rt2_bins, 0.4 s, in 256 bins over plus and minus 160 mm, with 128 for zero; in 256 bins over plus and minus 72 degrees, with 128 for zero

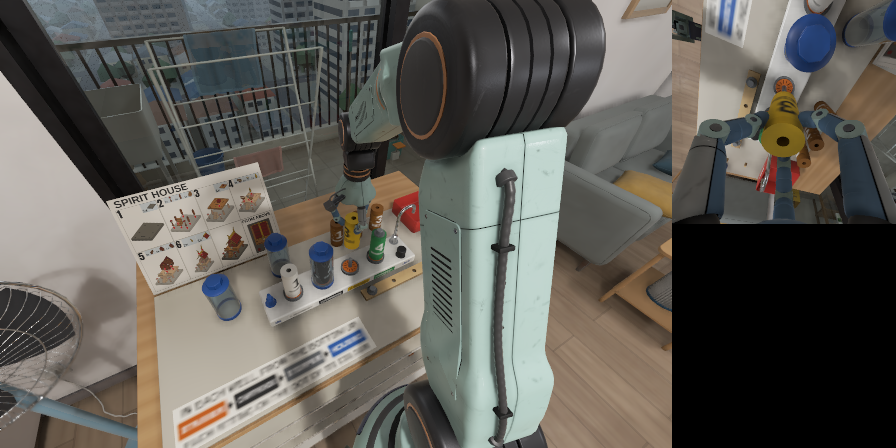R 409 -183 246, 0 1 -100, 95 -32 0, 36, tips 0 -27 146, 23 13 146, -22 12 145. Base. Camera 35 160 749, 56 -43 -71, -61 -79 0

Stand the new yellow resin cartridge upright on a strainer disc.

0 128 128 92 128 128 128 217 128 128 128 128 127 128 128 128 128 128 128 128
